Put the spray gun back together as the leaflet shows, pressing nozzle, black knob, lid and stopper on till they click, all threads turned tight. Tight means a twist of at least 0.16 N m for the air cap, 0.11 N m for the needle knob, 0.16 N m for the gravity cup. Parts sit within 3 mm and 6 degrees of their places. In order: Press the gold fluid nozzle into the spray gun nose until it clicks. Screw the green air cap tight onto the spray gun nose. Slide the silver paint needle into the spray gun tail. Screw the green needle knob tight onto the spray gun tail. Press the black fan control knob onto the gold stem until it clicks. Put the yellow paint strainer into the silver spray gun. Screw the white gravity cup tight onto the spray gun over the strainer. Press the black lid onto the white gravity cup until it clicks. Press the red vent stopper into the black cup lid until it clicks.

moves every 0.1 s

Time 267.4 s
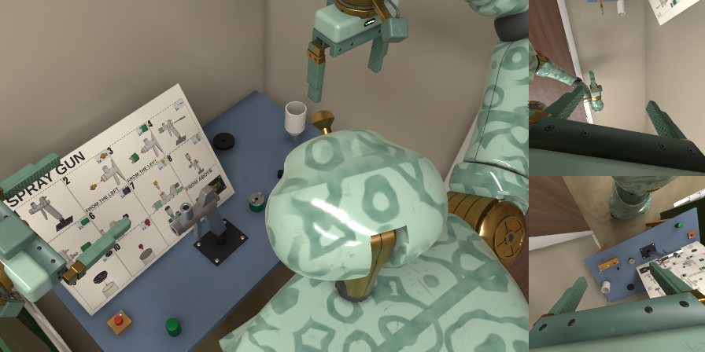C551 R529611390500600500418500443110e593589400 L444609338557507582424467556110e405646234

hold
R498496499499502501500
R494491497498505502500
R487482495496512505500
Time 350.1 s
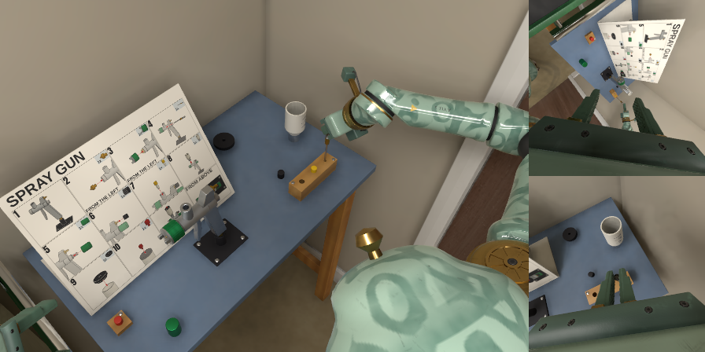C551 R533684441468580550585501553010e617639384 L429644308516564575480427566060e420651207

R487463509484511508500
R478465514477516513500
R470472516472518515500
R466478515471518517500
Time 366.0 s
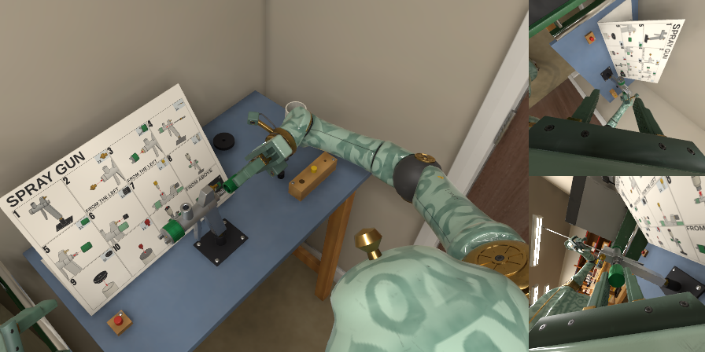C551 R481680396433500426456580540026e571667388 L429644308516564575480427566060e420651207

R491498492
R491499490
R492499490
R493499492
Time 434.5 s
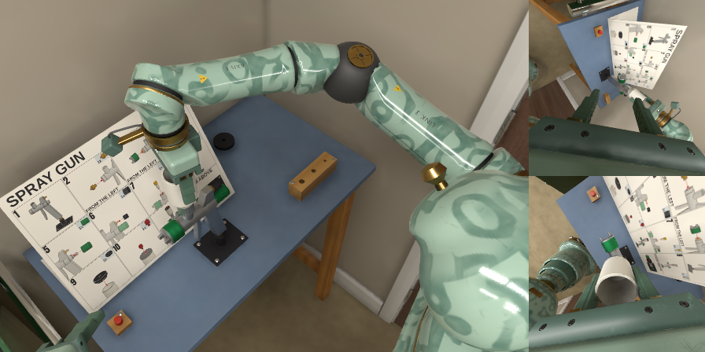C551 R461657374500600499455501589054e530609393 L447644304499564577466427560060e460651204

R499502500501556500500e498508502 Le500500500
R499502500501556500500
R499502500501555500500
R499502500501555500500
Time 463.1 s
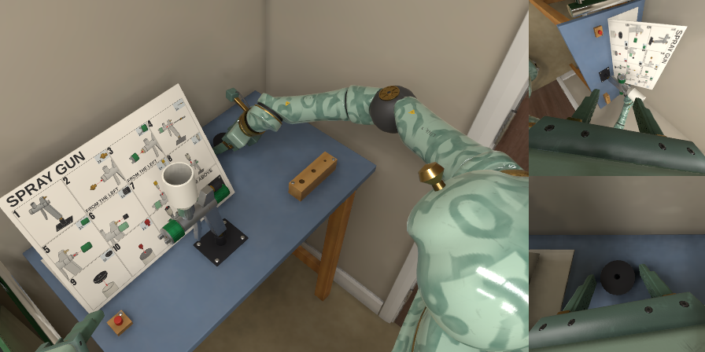C551 R468720463442576530547500588076e561651418 L446644304499564577466427560060e460651204

hold
hold
hold
R500499500500500500460
R501499500500500500460
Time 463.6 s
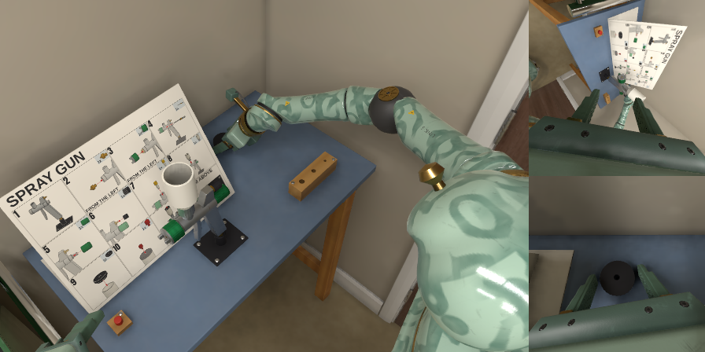C551 R468720463442576530547500588058e561651418 L446644304499564577466427560060e460651204

R501499499500500500460
R500499499500500500490
R500498500500500500490
R500496500500500500490
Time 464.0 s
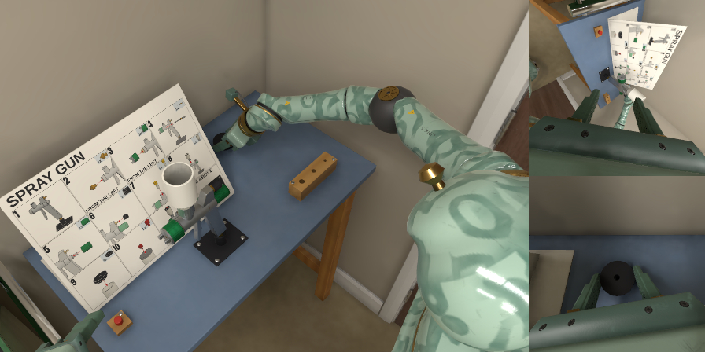C551 R468720463442576530547500588057e561651418 L446644304499564577466427560060e460651204

R501492500
R501483500
R501474500499500499500
R501465497495498497500
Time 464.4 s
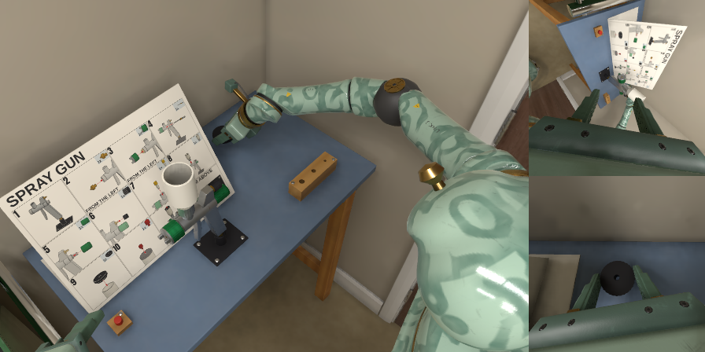C551 R468712463443577529546501589057e563648420 L446644304499564577466427560060e460651204

R501460492489495495500
R502455486484493493500
R502452479480491492500
R502450472478489493500
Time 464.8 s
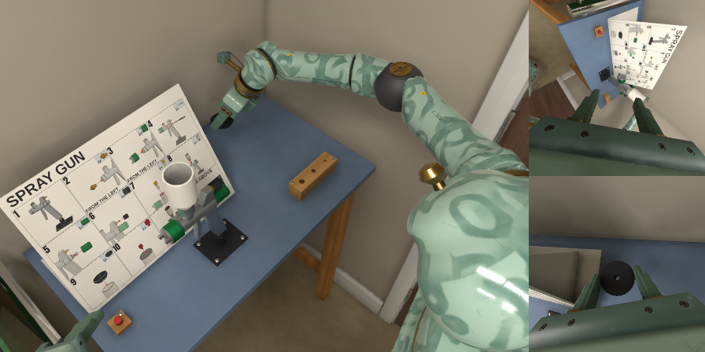C551 R469693456449586504537518591057e561639420 L446644304499564577466427560060e460651204

R503451466479488494500
R504453463482487496500
R504455461485487498500
R505457460489486500500
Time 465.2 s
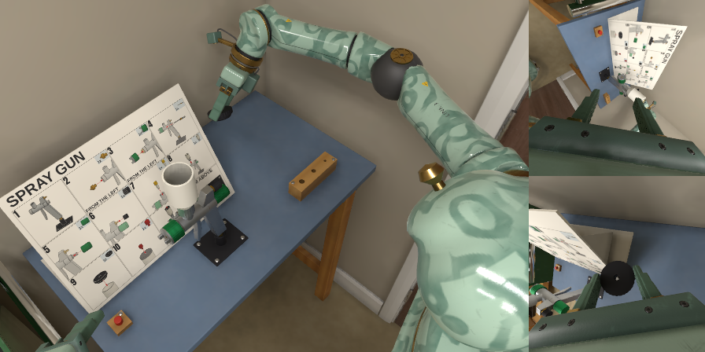C551 R471674441455586475522538590057e558630419 L446644304499564577466427560060e460651204

R506459458493486502500
R506460457498485504500
R507462457501485505500
R507463457503485506500
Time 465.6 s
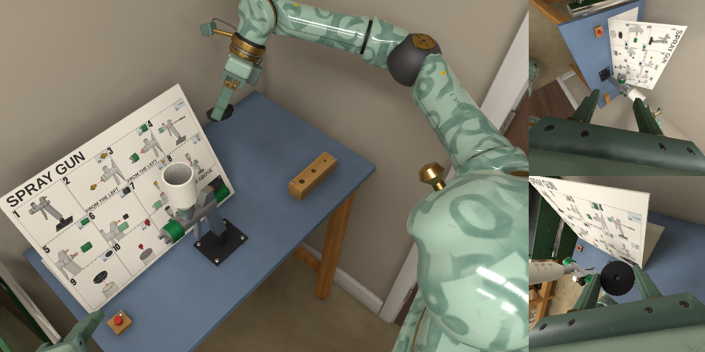C551 R473658424457583465500540592057e564624420 L446644304499564577466427560060e460651204

R507464457505485506500
R508465457507485506500e514482500
R508466456508485507500
R508467455509487507500
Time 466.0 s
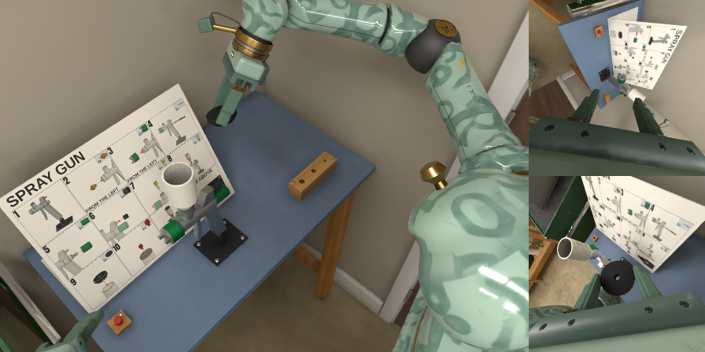C551 R477644406456583465478528593057e571617421 L446644304499564577466427560060e460651204

R508470454509489507500
R505472453509491508500
R502476453509494510500
R494489456509499512500
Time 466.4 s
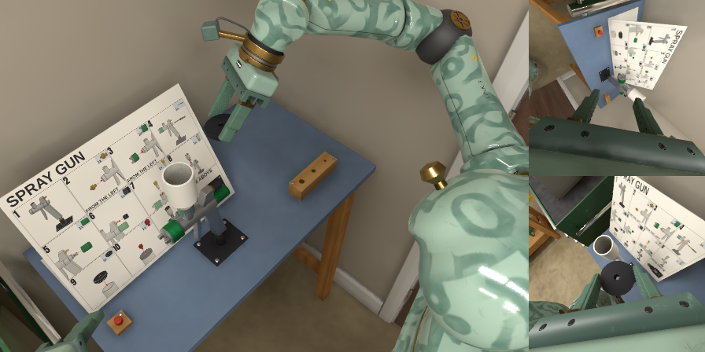C551 R478634387449581472466510593057e573612420 L446644304499564577466427560060e460651204

R486504462508502513500
R484512474505503510500
R488512487502502506500
R494508496
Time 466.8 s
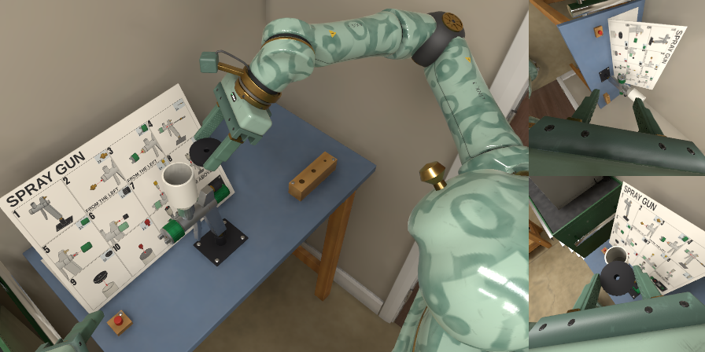C551 R473638378438576479468500595057e570613419 L446645304499564577466427560060e460651204

hold
hold
hold
R499500500
R497501499501500500500
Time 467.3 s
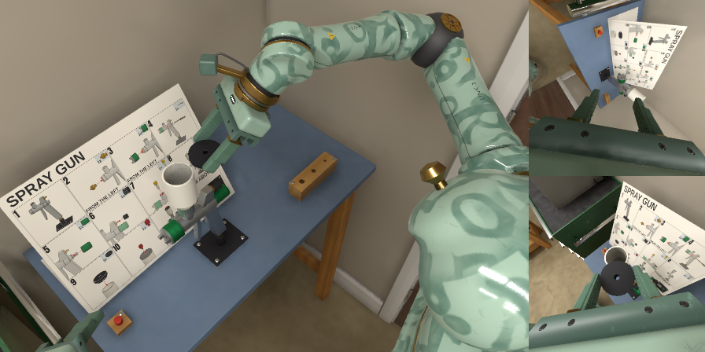C551 R472638378438576479468500595057e570613420 L446644304499564577466427560060e460651204

R492502497
R488503496
R484503495
R483503495
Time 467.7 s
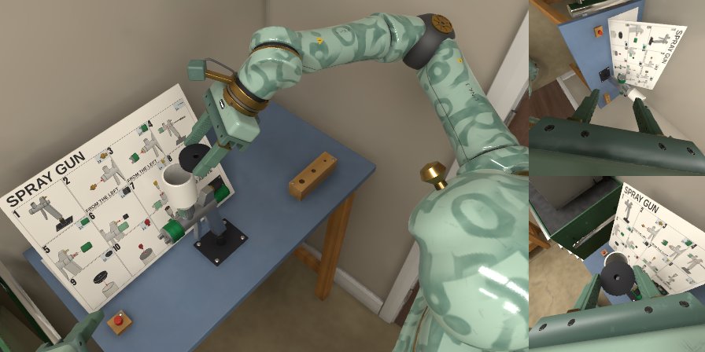C551 R467640376439576480468500595057e565613418 L446644304499564577466427560060e460651204

R483502495
R484503495
R488503495
R493503497
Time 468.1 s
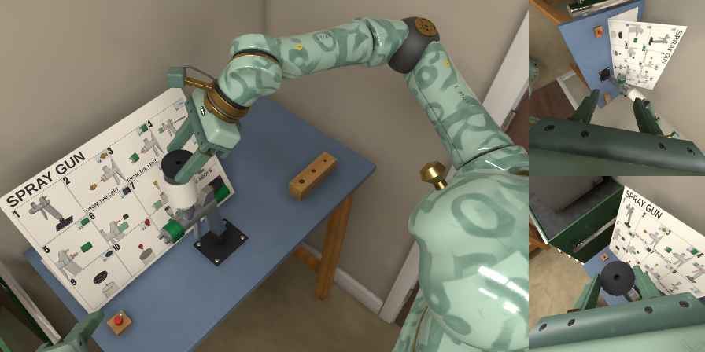C551 R461641374439576480468500595057e559613416 L446644304499564577466427560060e460651204

R497504499
R499505500
R500506500
R501506500
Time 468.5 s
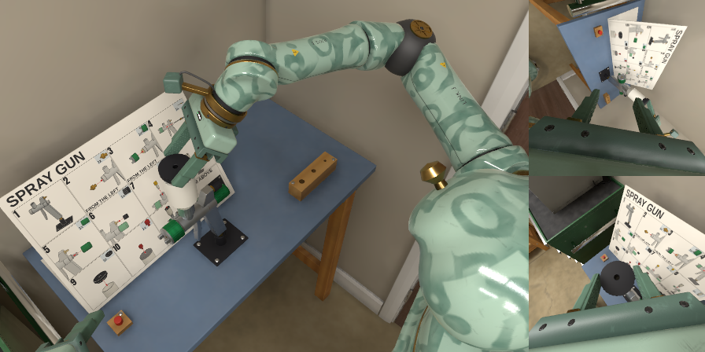C551 R460643374438576480468500595057e558614416 L446644304499564577466427560060e460651204

R501505500e501499501
R501505500
hold
hold
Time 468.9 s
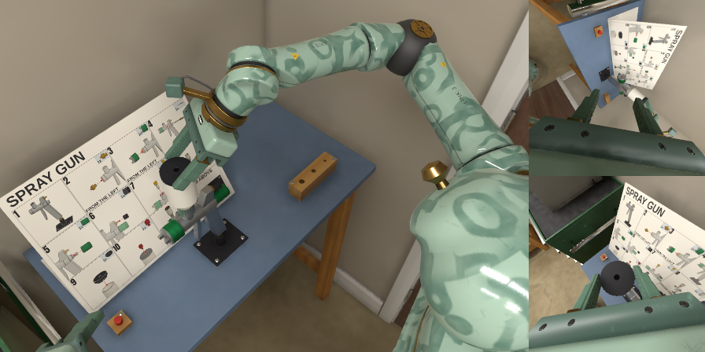C551 R460645374438576480468500595057e558614416 L446644304499564577466427560060e460651204

hold
R501503500
R501505500
R501508500
R501510500
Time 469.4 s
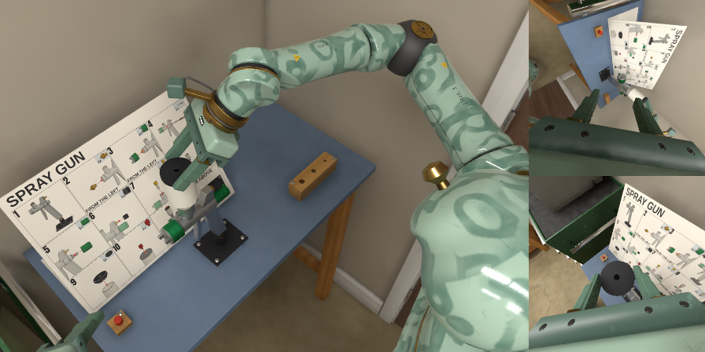C551 R460645374437575480468499595057e559615416 L446644304499564577466427560060e460651204

R500512500
R500513500
R500514500
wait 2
R500510500
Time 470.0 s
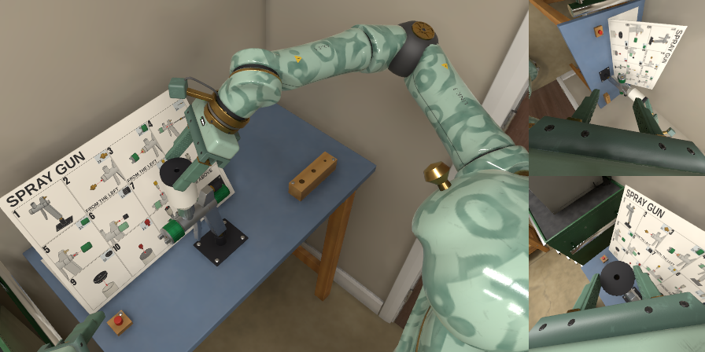C551 R460645374436574479468499595057e559615417 L447644304499564577466427560060e460651204

R500505500
R500501500
R501497500
hold
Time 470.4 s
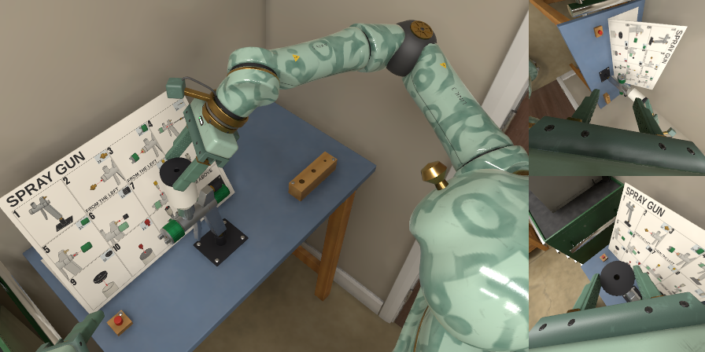C551 R460645374438576480469499595057e559614416 L446645304499564577466427560060e460651204

R501496500
hold
hold
R501496500500500500522
hold
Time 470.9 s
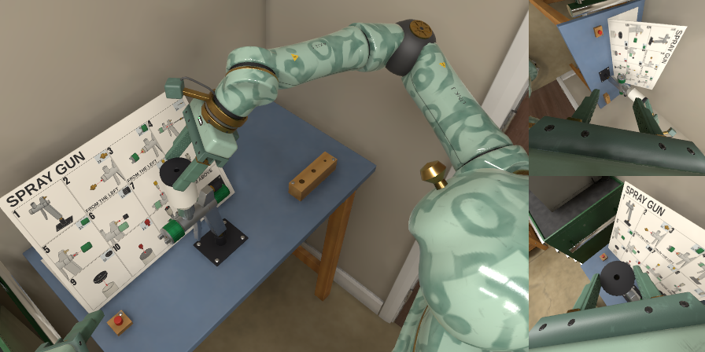C551 R460645374438576480469499595065e558614416 L446644304499564577466427560060e460651204

hold
hold
hold
hold
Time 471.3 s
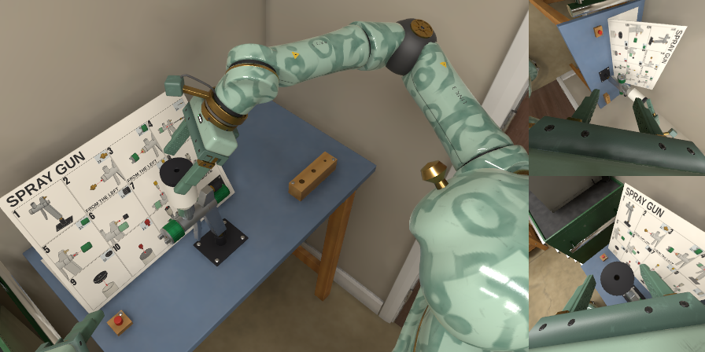C551 R460644374438576480469499595079e558614416 L446644304499564577466427560060e460651204

hold
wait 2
R502497500
R505494501
R510487503
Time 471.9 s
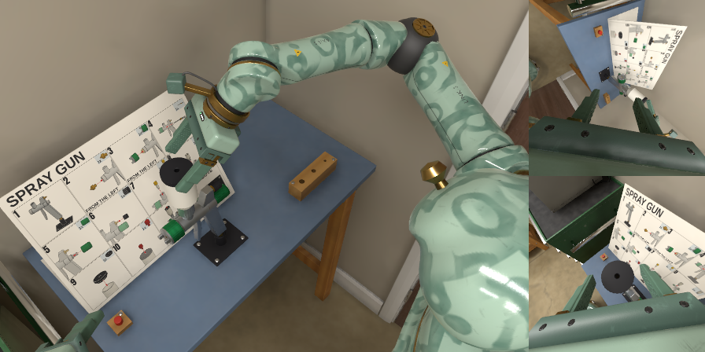C551 R461643374438576480469499595079e559613416 L446644304499564577466427560060e460651204

R515481505
R519473504
R520467501
R510462488500501500500
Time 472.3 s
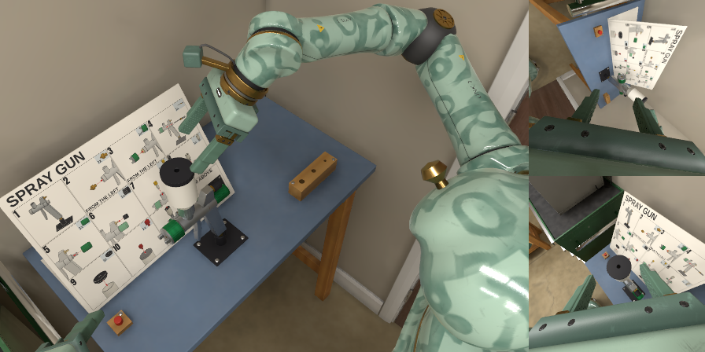C551 R469631375438576480469499595079e565609417 L446644304499564577466427560060e460651204

R498462474500503500500
R484474461500505500500
R476489455500506500500e467479474
R472510456500506500500e464488474
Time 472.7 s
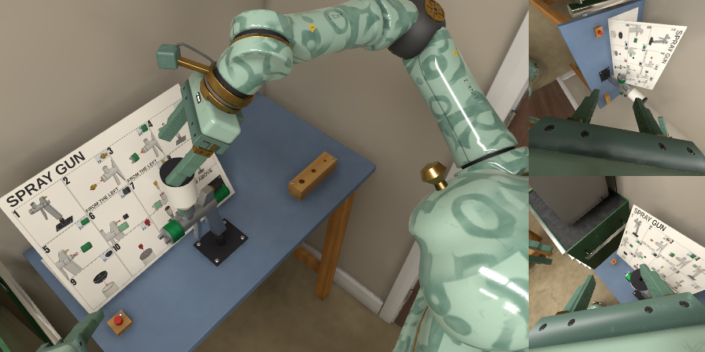C551 R462623359437576485476499597079e556600409 L446645304499564577466427560060e460651204

R472525462500506500500e466498478
R474537468500506501500
R477544473500507501500
R481550478500507501500
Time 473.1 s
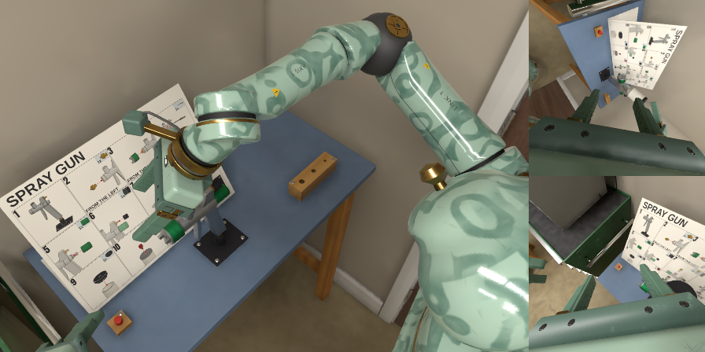C551 R451638346436576491485499599079e542601400 L446644304499564577466427560060e460651204

R483553482500506500500
R485555486500506500500
R486555489500506500500
R487556491500506501500
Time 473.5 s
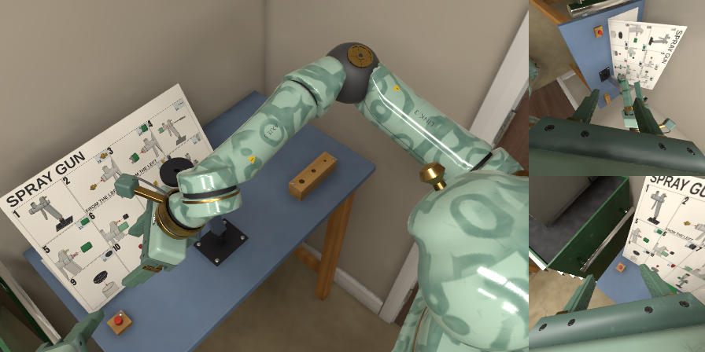C551 R444661340435576497494499600079e531610395 L446644304499564577466427560060e460651204

R488557494500506501500
R489557496500506500500
R489557497500506500500e484533488
R489557498500505500500e485533486
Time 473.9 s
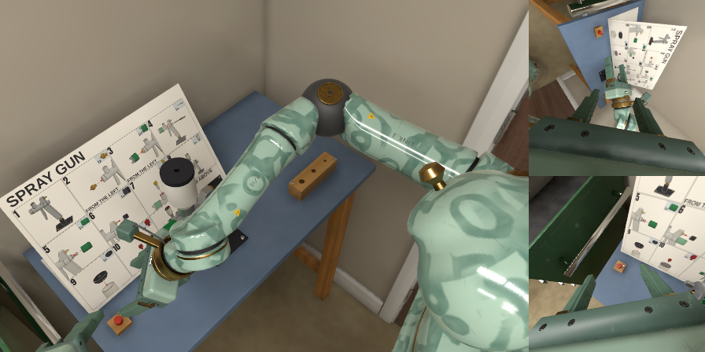C551 R439685339435576502503500600079e523623389 L446644304499564577466427560060e460651204

R488557499500505501500e487535485
R487555501500505501500
R487551502500504500500
R489538502500503500500
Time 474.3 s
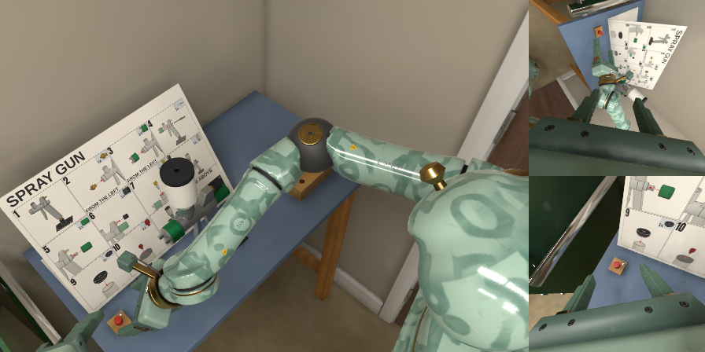C551 R433706339436576506510500600079e518638383 L446644304499564577466427560060e460651204

R491524502
R495511501
R499503501
hold
hold
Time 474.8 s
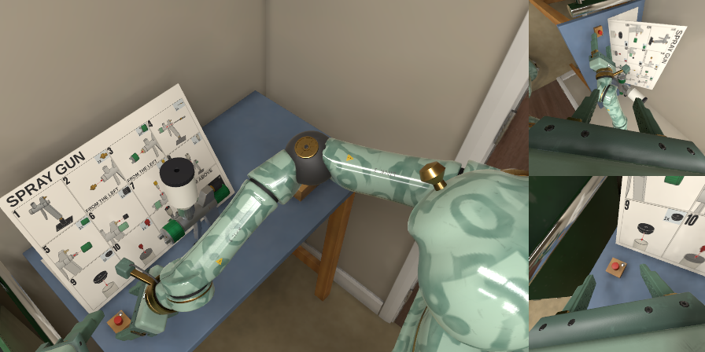C551 R431711339435576507511500599079e517643380 L446644304499564577466427560060e460651204

R498502500500500500460
R495505500500500500460
R490509499500500500460
R486512499500500500485
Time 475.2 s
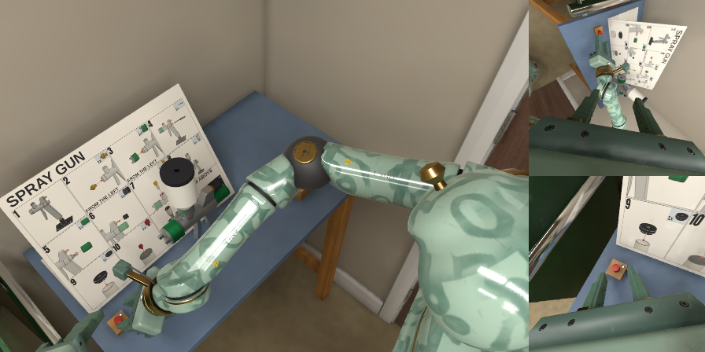C551 R429712339435576507510500599037e517645378 L446644304499564577466427560060e460651204

R486513500
R489512500
R494508500
R497504501
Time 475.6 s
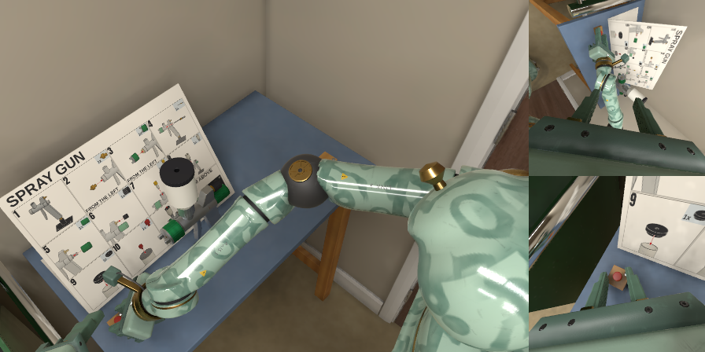C551 R424718339436576507511500599031e515650373 L446644304499564577466427560060e460651204

R499501500
hold
hold
hold
R500499500500500500470
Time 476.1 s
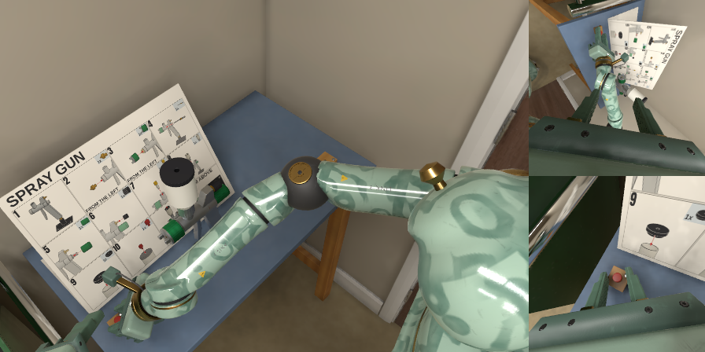C551 R423718339436576507511500599031e515651372 L446644304499564577466427560060e460651204

hold
hold
hold
R501498500
R501494500
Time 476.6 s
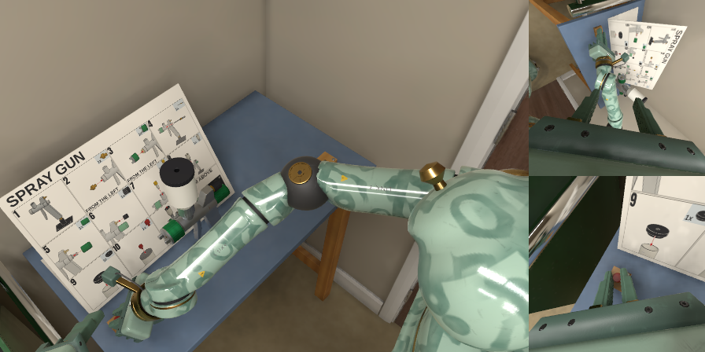C551 R423718339436576507510500599014e515650372 L446644304499564577466427560060e460651204

R501486500
R501476500
R502466501
R504457501500501500500
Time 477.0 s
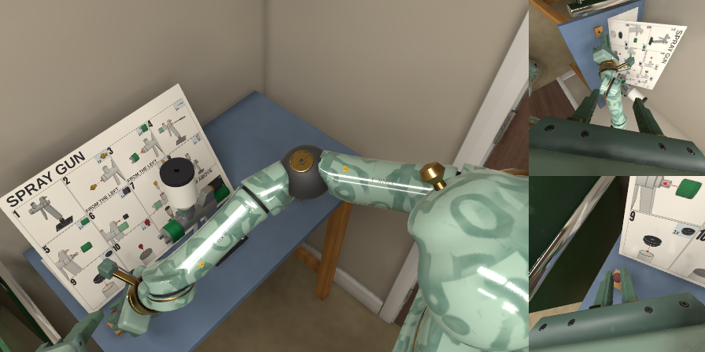C551 R423709339435576507511500599014e515644375 L446644304499564577466427560060e460651204

R508451501
R514449502500502500500e505461514
R519449503500502500500e509459516
R523450505500502500500
